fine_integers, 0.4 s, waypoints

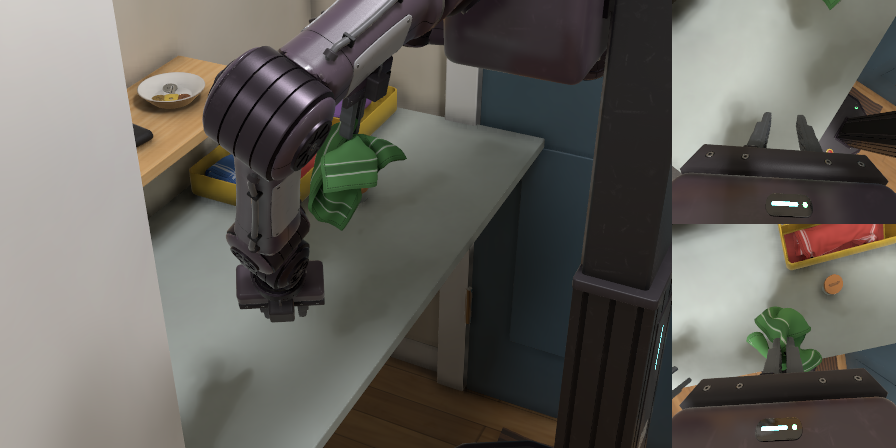R 348 -51 248, 20 -4 -98, -14 -99 1, 6. L 291 252 128, 28 -48 -83, -86 -51 1, 36. Base. Camera -323 1167 995, 42 -72 -55, -88 -48 -3
34754,-5090,24844,30945,-2148,3224,584,29071,25154,12767,24006,-13606,7153,3566,0,0,0

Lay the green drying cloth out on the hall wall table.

39832,2677,23792,31211,-12,3346,597,28284,25586,11949,23328,-13457,8004,3566,1,-1,2
